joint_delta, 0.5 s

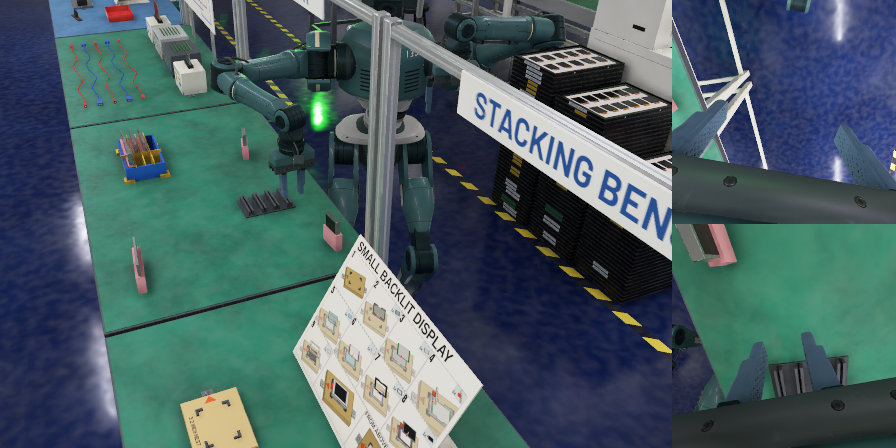R joints 99 54 -102 96 -85 86 15, 482 -286 118, -1 -1 -100, 46 -89 1, 36. L joints 125 37 -97 103 -59 98 -113, 395 132 312, 0 0 -100, 0 100 0, 110. Torso joints 345. Base. Camera 1918 -216 960, -83 3 -55, 3 100 0

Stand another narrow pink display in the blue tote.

R468288525288515497491500 L500500500500500500501500 B500500500
